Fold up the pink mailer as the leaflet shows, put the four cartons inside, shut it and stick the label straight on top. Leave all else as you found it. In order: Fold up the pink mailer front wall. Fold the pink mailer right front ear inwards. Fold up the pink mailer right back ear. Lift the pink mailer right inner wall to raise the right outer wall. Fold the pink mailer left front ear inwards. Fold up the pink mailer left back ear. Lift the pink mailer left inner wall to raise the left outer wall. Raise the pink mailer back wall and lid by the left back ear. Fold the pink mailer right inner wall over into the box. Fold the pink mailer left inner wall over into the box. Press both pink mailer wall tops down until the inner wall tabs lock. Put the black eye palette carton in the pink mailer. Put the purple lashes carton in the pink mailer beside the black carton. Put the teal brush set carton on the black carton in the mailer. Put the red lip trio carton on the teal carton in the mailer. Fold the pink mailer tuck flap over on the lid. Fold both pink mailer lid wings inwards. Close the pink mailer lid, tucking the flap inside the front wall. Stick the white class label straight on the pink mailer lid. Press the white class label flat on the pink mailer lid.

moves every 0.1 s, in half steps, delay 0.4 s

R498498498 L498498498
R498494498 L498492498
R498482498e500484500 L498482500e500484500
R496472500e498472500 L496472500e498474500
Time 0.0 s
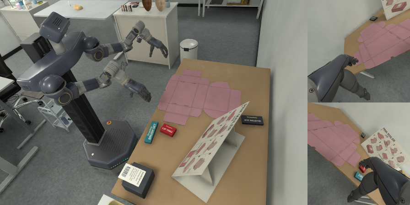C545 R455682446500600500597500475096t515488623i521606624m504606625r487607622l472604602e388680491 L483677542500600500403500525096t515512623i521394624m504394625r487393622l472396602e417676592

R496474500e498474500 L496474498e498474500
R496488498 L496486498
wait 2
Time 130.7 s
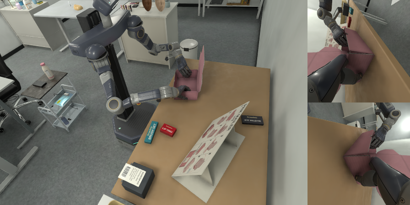C545 R526718469562579495512497599007t517547624i521568625m504568625r487568622l473567609e419683432 L536719532559579484520504598007t516454623i521431625m504433625r488433622l473432610e472709621

Rt499479500i500510500m500509500r500509500l500509500 Lt500521500i500491500m500491500r500492500l500492500
Rt499479500i500507500m500506500r500505500l500505500 Lt499520501i500494501m500494501r500495500l500496500
Rt499484500i500502500m500501500r501500500l500501500 Li500498501m500499501r500500499
Ri500497500m500496500r500496500 Lt500507500i500503500m500504500r500503500
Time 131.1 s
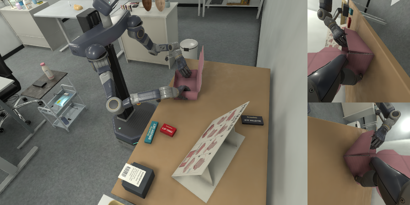C545 R525718469562578495511497599012t517544624i521571625m504571625r487570622l473570609e419684432 L535719532559579483521505598013t516457624i521428625m504430625r488430622l473430610e472709621

Ri500494500r500497500 Lt500503500i500505500
Rm500497500 Li500505500
L509530504
R502530491 L511530504
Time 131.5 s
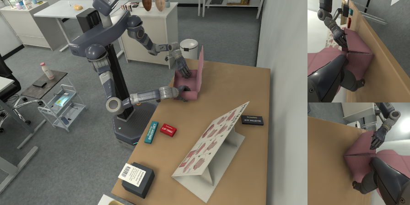C545 R525718469563578496511497599040t516523624i521579625m504578625r487577622l473577609e419684432 L535719532560578483522505597040t515476624i521421625m504423626r488424622l473424610e472709621

hold
hold
R504532491
R505534493 L511532504
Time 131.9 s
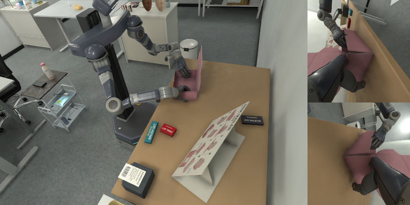C545 R525718469563578496511497599037t515521624i521573625m504573625r487574622l473576610e419684432 L535719532560578483522504597038t515479624i521426625m504427625r488427622l473424610e471709621

L511534504
R503536493 L511536502
L513538502
R505536493
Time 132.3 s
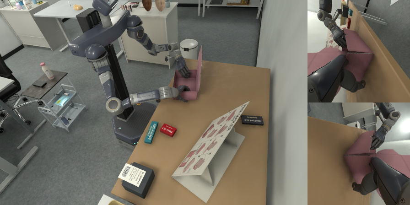C545 R525718469563577496511497599037t515521624i521573625m504573625r487574622l473576610e419684432 L535719532560578483522504597037t515479624i521427625m504427625r488427622l473424610e471709621

R505536493 L513538504
hold
hold
R505532493495498495500t500496500i500503500m500503500r500503500l500503500 L513534502504504491500t500503500i500497500m500497500r500497500l500497500
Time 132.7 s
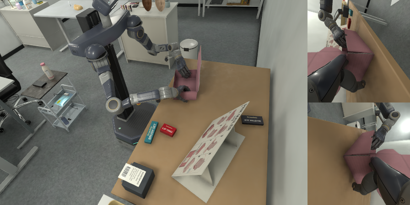C545 R525719470563578496511497599037t515521624i521573625m504573625r487574622l473576610e419684432 L535719532560578482522505597037t515479624i521427625m504427625r488427622l473424610e471710621

R505526493495498497500 L513528502505504493500
R507520495498496498500 L514522501505502495500
R508514497498498498500 L514516499503500495500
R508510497500498498500 L512510500502500498500
R506504497500498500500 L512504500502500500500
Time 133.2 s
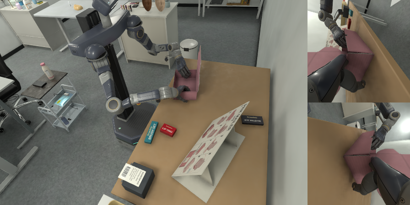C545 R525719470562578496511497599038t515520624i521574625m504574625r487574622l473576610e419684432 L534719532559579482523505597039t515480624i521426625m504426625r488426622l473423610e472709621

R504500499498500502500 L508500499502500500500
R502494500501500504500 L502494498500500502500
R500490502501500504500 L500490500501500504500
R499488504501500504500 L500488500501500504500
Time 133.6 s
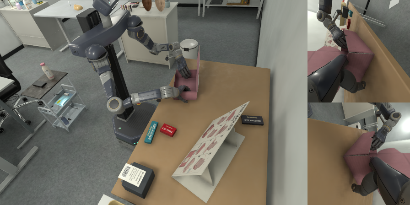C545 R525719470560580496510497600043t515518624i521576625m504576625r487577622l473578610e421683432 L535719531557581483524504597043t515482624i521424625m504424625r488424622l473421610e474708621

R497488507501500504500e511482496 L498488498501500504500
R499488506501500506500 L497486496501500504500
R501488506501500506500 L497488494501500506500
R501488506501500504500 L499488496501500506500
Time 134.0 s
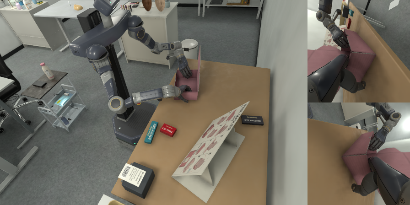C545 R526718469557582497510497599043t515518624i521576625m504576625r487577622l473578610e422681432 L536718531554582484523503597043t515482624i521424625m504424625r488424622l473421610e478706621

R499486506501500504500 L500488498501500504500
R499488506501500506500 L497488496501500506500
hold
R498498500
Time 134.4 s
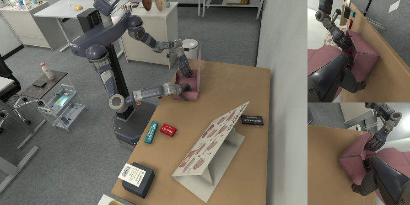C545 R526715471553585497510497599043t515518624i521576625m504576625r487577622l473578610e425677431 L536715530551585485523504597043t515482624i521424625m504424625r488424622l473421610e482704621

hold
hold
L498498500
R498492500e502492502 L498492500e502490502
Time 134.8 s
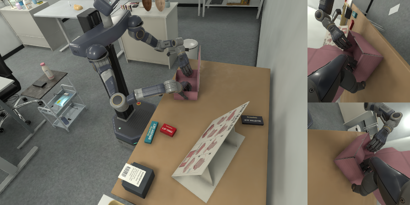C545 R526713472550586498510497599043t515518624i521576625m504576625r487577622l473578610e427675431 L536713529548587485523504597043t515482624i521424625m504424625r488424622l473421610e485702621

R498478500e502478502 L498480500e502478502
R498466500e502466502 L498466500e500466500
R498456500e502458502 L498454500e502458500
R498446500e504454501 L498446500e508452499
R498450502e504456501 L498452500e506456499
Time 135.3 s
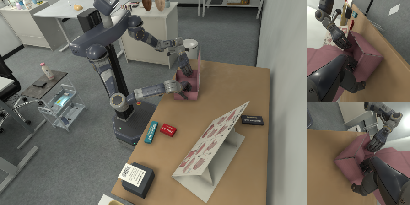C545 R526712472550586498510497599043t515518624i521576625m504576625r487577622l473578610e426675431 L536712529548587485523504597043t515482624i521424625m504424625r488424622l473421610e485701621

R498460502e502460502 L498460500e502460500
R498460500e502460502 L498460500e502460500
R498460500e502460502 L498458500e502460500
R498462500e502462502 L498462500e500462498
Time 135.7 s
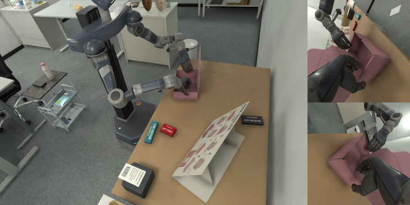C545 R526702471551586498510497599043t515518624i521576625m504576625r487577622l473578610e427666431 L536702529548587485523504597043t515482624i521424625m504424625r488424622l473421610e486692621

R498462500e502462502 L498460500e500462498
R498460500e502462502 L498460500e500460500
R498462500e502462502 L498462500e500460500
R496470501e500466502 L498470500e494464499
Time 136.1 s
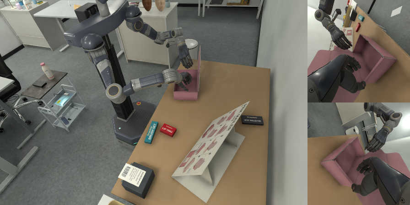C545 R526693472550586498510497599043t515518624i521576625m504576625r487577622l473578610e427656431 L536693529548587485523504597043t515482624i521424625m504424625r488424622l473421610e487683621

R496482501e501478504 L498484500e494476499
R498494500e502492502
hold
hold
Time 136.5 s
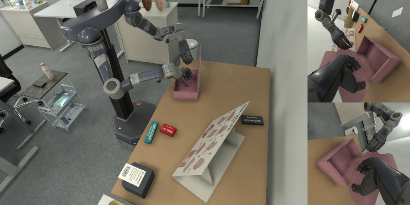C545 R526684472550586498510497599043t515518624i521576625m504576625r487577622l473578610e427648431 L536684529548587485523504597043t515482624i521424625m504424625r488424622l473421610e486674621

L498496500
hold
R477498494501504504500 L504500524496498503500t500508500i500492500m500492500r500492500l500492500
R440496483504514509500 L516508566490492510500t500517500i500484500m500484500r500485500l500487499
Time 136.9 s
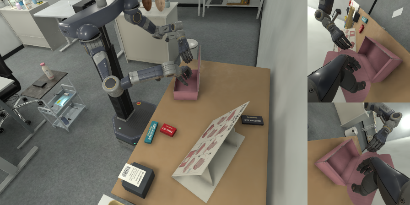C545 R526683472550586498510497599043t515518624i521576625m504576625r487577622l473578610e427645431 L536683529548587485523504597043t515482624i521424625m504424625r488424622l473421610e485671621

R414496475506522513500 L523512595487488517500t500523500i500481500m500479500r500480499l500483496
R406496473507524517500e418498474 L525512603487488517500m500484500r500485499
R407498470505524517500 L530514600489488516500i500491500r500490500l499492496
R409498470505522517500 L538520597491488516500l499496498
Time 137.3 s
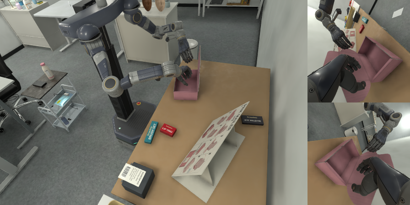C545 R525682471549587497511497599043t515518624i521576625m504576625r487577622l473578610e425645430 L537683531547587485523505597047t515484624i521422625m504422625r488422622l473419610e484672622

R409500470507522517500 L545522591492490514500e493488520
R409498470507524517500 L549522589496490511500e506480521
R407498472505524517500 L539518570499492506500
R407498470505522517500e418488505 L518508531
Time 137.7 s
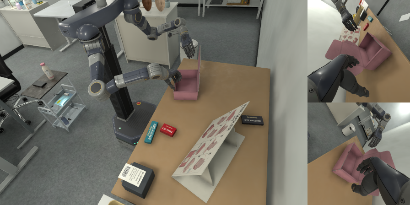C545 R505682465539592493529495596043t515518624i521576625m504576625r487577622l473578610e407645425 L543686553538590480512517598090t515506624i521402626m504400625r488401621l473402605e472675627

R407498470508522519500e419488511
R409500468507524517500e420490519 L498498498
R409500468507524517500e419488523
R409498470507522517500e424488528
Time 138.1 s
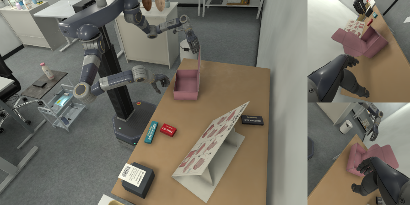C545 R484682458525596492547495588043t515518624i521576625m504576625r487577622l473578610e387645425 L552691571532592478504522597092t515507624i521400626m504400625r488399622l472399604e472672631

R409498470507522517500e423488534
R407500470509524515500e424490542
R429500476508518511500e443492535
R466498490505508505500
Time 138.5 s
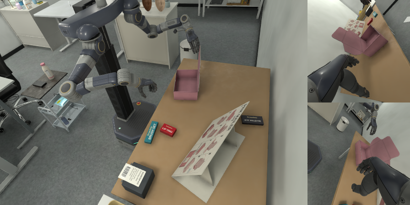C545 R463682451512599494562497578043t515518624i521576625m504576625r487577622l473578610e368643429 L553691572532592478504522598092t515507624i521400626m504400625r488399622l472399604e472672631

hold
hold
hold
hold
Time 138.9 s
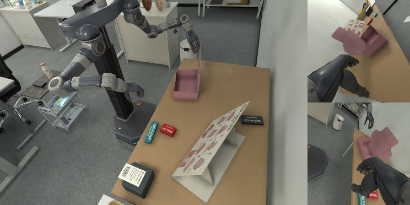C545 R444682445501600499574500567043t515517624i521576625m504576625r487577622l473578610e352641437 L553691572532592478503522598092t515507624i521400626m504400625r488399622l472399604e472672631

hold
L496496501
hold
hold
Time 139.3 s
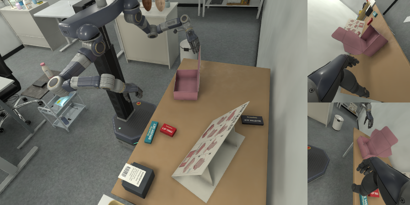C545 R444682445500600500575500566043t515517624i521576625m504576625r487577622l473578610e352641438 L553691572532592479503522598092t515507624i521400626m504400625r488399622l472399604e472672631

hold
B502501499
B508503495
B518505489
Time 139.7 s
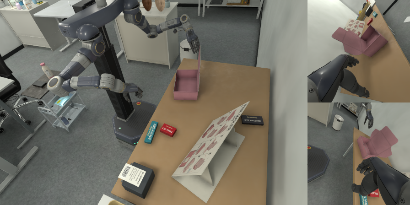C545 R444682445500600500575500566043t515517624i521576625m504576625r487577622l473578610e352641438 L553691572532592478503522598092t515507624i521400626m504400625r488399622l472399604e472672631

B527508483
B535511478
B543513474
B549514470
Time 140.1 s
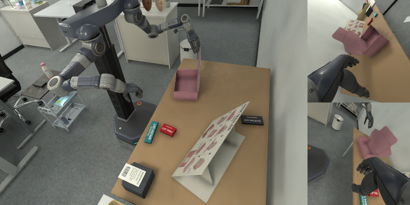C545 R444682444500600500575500566043t515517624i521576625m504576625r487577622l473578610e352641438 L555690570532592478505522598092t515507624i521400626m504400625r488399622l472399604e474672630

B553516467
B556517464
B559517463
B560517462
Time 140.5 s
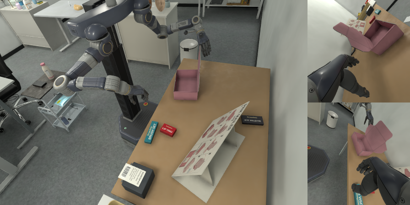C545 R454682438500600500580500560043t515517624i521576625m504576625r487577622l473578610e361641438 L573691555530592476512522597092t515507624i521400626m504400625r488399622l472399604e494672622

B559517463
B557516465
B553515467
B547514470
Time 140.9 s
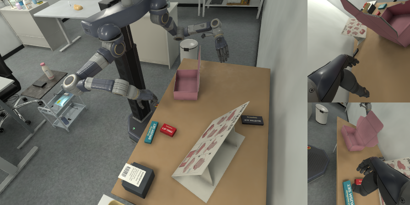C545 R468682426500600500586500551043t515517624i521576625m504576625r487577622l473578610e374641437 L599691530527592473522522595092t515507624i521400626m504400625r488399622l472399604e527672606

B541512474
B534510479
B526508483
B517506489
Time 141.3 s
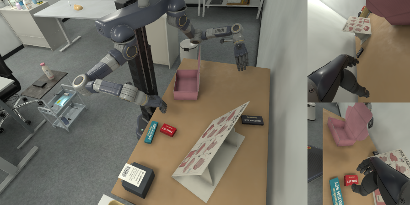C545 R479682414500600500591500541043t515517624i521576625m504576625r487577622l473578610e387641435 L621691503524592470532521592092t515507624i521400626m504400625r488399622l472399604e558672586

B508503495
hold
hold
hold
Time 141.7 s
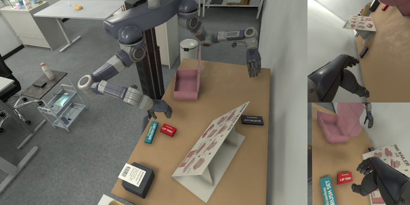C545 R485682406500600500593500536043t515517624i521576625m504576625r487577622l473578610e395641433 L632691486522592469538521590092t515507624i521400626m504400625r488399622l472399604e576672571

hold
hold
hold
hold
